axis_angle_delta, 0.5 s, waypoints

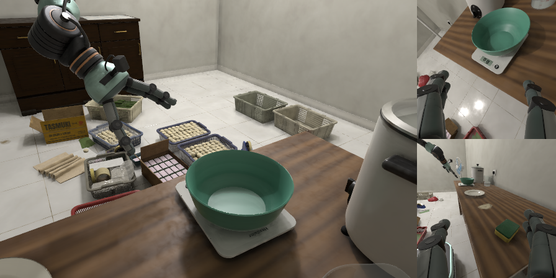R 379 -351 152, 42 89 -19, 91 -41 12, 126, tips 0 -75 146, 12 74 147, -12 74 147. L 361 572 154, 42 54 -73, 48 -82 -32, 126, tips 0 75 146, 12 -74 147, -12 -74 147. Camera 856 384 402, -72 49 -48, 55 83 2

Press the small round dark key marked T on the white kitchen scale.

right position: 0.0 0.0 0.0
left position: 0.0 -0.5 0.3; rotation: 0.74 0.65 -0.18 0.5; index: 0.0 0.0 0.0; middle: 0.0 0.0 0.0
